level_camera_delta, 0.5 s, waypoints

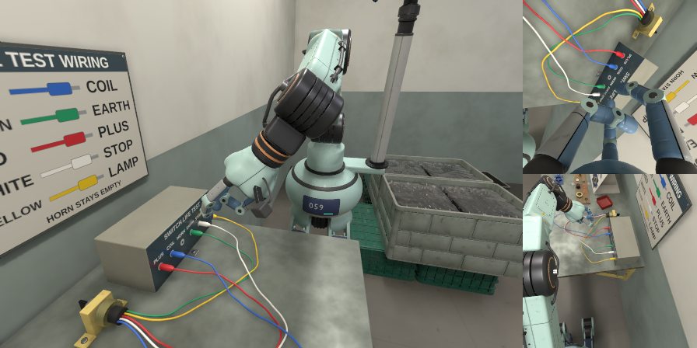R -84 242 408, -59 79 16, -76 -61 22, 29, tips 0 28 102, 17 10 147, -17 10 147. Base. Camera 1204, -1 38 93, 100 2 0

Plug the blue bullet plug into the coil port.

R504495499500500500499t500500500i500500500m500500500
